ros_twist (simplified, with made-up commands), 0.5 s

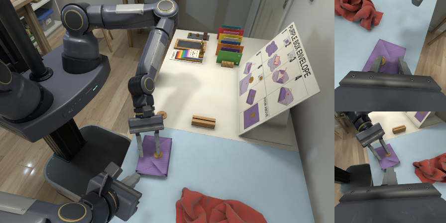R 544 -216 120, 3 77 -64, 100 -4 0, 0. L 514 -89 37, 41 -58 -71, -82 -57 -1, 44. Base. Camera 715 -389 650, -28 60 -75, 90 43 1

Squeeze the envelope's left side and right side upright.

right_twist: {linear: {x: 0.000, y: 0.000, z: 0.000}, angular: {x: 0.00, y: 0.00, z: 0.00}}
right_gripper: {position: 0.000}
left_twist: {linear: {x: -0.017, y: 0.105, z: 0.048}, angular: {x: -0.03, y: -0.01, z: -0.34}}
left_gripper: {position: 0.044}
cmd_vel: {linear: {x: 0.000, y: 0.000}, angular: {z: 0.000}}
